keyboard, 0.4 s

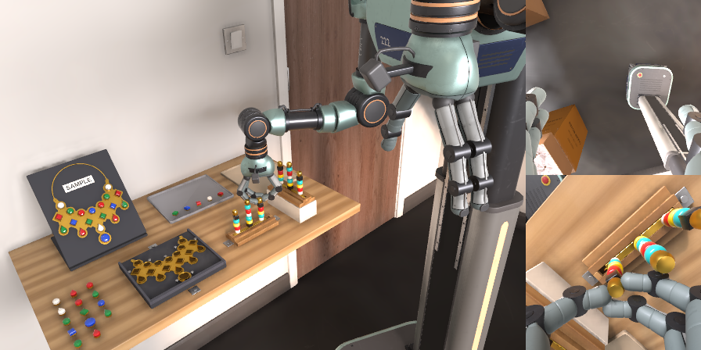R -56 661 1015, 0 100 0, -100 0 1, 0, tips 0 -10 128, 12 15 131, -12 -2 127. L 163 244 427, 0 100 0, -29 0 96, 126, tips 0 75 145, 12 -74 147, -12 -74 147. Base. Camera 739, -4 49 87, 100 8 0

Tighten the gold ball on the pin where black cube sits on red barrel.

R> d2 s1 e8
